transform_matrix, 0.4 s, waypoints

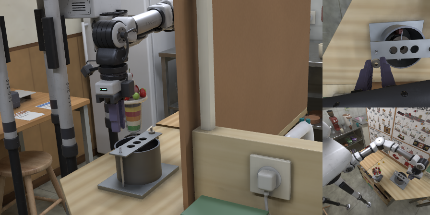R 527 -513 178, 0 0 -100, -4 100 0, 16. Base. Camera 1065 -1463 551, -39 87 -29, 92 39 -6
matrix: -0.999 -0.036 0.001 0.527 -0.036 0.999 0.002 -0.513 -0.001 0.002 -1.000 0.178; gripper: 0.016
base: 0.000 0.000 0.000

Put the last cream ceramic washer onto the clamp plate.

matrix: -0.999 -0.038 0.002 0.527 -0.038 0.999 0.000 -0.514 -0.002 0.000 -1.000 0.164; gripper: 0.012
